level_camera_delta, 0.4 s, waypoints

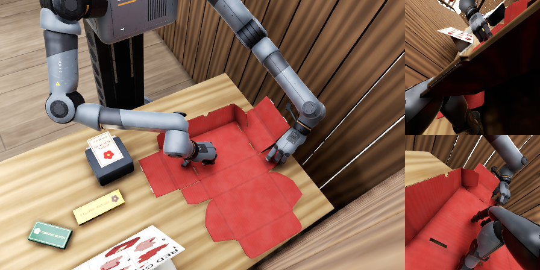R 148 1042 543, 6 100 1, 93 -5 36, 73, tips 16 -18 119, 28 100 125, 6 44 75, -13 40 67. L 431 1049 577, -4 98 -17, 67 15 73, 29, tips 18 -15 108, 27 -77 109, 6 -44 75, -13 -40 67. Base. Camera 1055, 12 84 52, 99 -14 0

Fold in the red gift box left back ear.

R493522500500500504485t501501500i499490502m500500500r500500500 L485479490500500500501t500501500i500500500m500500500r500500499 B500500500
